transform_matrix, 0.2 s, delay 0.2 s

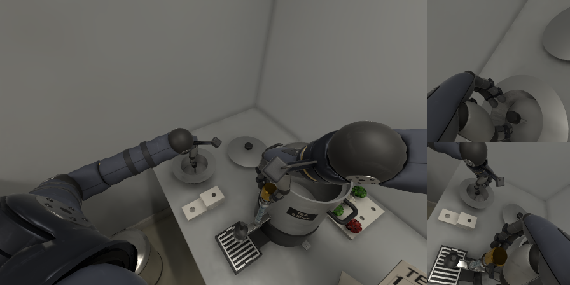R 372 47 310, -14 -1 -99, 69 72 -10, 23, tips 15 27 124, 23 63 125, 5 66 125, -10 43 56, -22 42 51. L 500 351 106, 0 0 -100, -86 -51 0, 33, tips 15 -23 125, 24 -71 126, 6 -71 125, -10 -40 66, -21 -39 59. Base. Camera 120 40 682, 61 35 -71, 50 -87 0
right matrix: -0.712 0.688 -0.145 0.372 0.695 0.719 -0.005 0.047 0.100 -0.104 -0.989 0.310; gripper: 0.023; thumb: 0.015 0.027 0.124; index: 0.023 0.063 0.125; middle: 0.005 0.066 0.125; ring: -0.010 0.043 0.056; little: -0.022 0.042 0.051
left matrix: 0.511 -0.860 0.000 0.500 -0.860 -0.511 0.002 0.351 -0.002 -0.001 -1.000 0.106; gripper: 0.033; thumb: 0.015 -0.023 0.125; index: 0.024 -0.071 0.126; middle: 0.006 -0.071 0.125; ring: -0.010 -0.040 0.066; little: -0.021 -0.039 0.059
base: 0.000 0.000 0.000

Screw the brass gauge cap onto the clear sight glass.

right matrix: -0.711 0.688 -0.145 0.373 0.695 0.719 -0.004 0.048 0.101 -0.104 -0.989 0.293; gripper: 0.008; thumb: 0.014 0.039 0.121; index: 0.023 0.058 0.123; middle: 0.005 0.058 0.122; ring: -0.010 0.044 0.055; little: -0.021 0.042 0.051
left matrix: 0.511 -0.860 -0.001 0.500 -0.860 -0.511 0.002 0.351 -0.002 -0.001 -1.000 0.106; index: 0.024 -0.072 0.126; little: -0.021 -0.039 0.058
